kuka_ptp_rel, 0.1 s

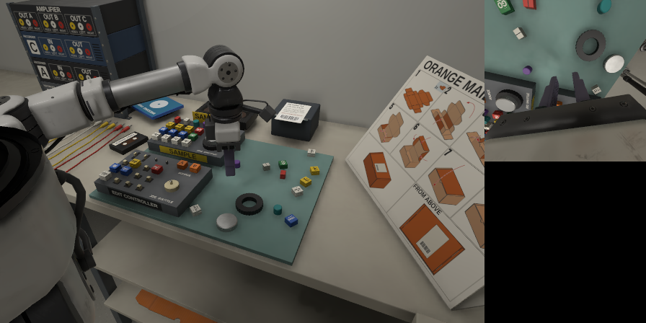R joints -69 86 85 109 92 96 15, 698 123 58, 0 0 -100, -81 -58 0, 28. Torso joints 588. Base. Camera 227 -218 470, 69 45 -57, 52 -85 -4

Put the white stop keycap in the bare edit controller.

PTP_REL {A1 4.00, A2 -0.72, A3 0.29, A4 -1.49, A5 0.92, A6 -0.04, A7 -5.47}
SET_torso({t1 2.7})
